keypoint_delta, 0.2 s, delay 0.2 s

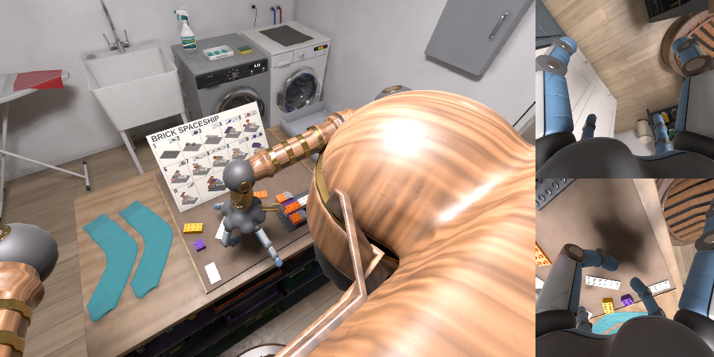R -72 732 402, -2 100 -1, -69 -2 -72, 36, tips 0 -28 163, 146 0 157, 0 27 163, -145 0 159. L -705 596 -107, 0 100 0, 65 0 76, 195, tips 0 110 179, 110 0 179, 0 -110 179, -110 0 179. Base. Head -50 48. Camera 1663, 0 75 66, 100 0 0

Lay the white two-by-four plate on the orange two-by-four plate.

R425513441501500495494499502t500500500i500500500m500500500r499500499 L500500500500500500500501500 B500500500
